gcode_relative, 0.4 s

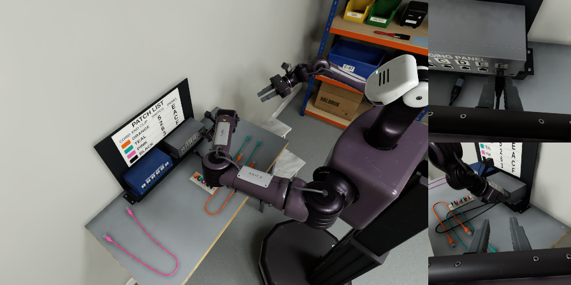R 555 -159 235, 42 82 -39, 89 -45 0, 30. L 691 94 71, 67 10 -73, 14 -99 0, 13. Base. Camera 42 587 965, 50 -41 -76, -69 -72 -6

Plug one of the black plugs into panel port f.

T1 G91 G1 X-0.5 Y-0.2 Z0.2
T2 G91 G1 X7.4 Y1.3 Z1.2 A0.0 B0.0 C0.0 S0.0
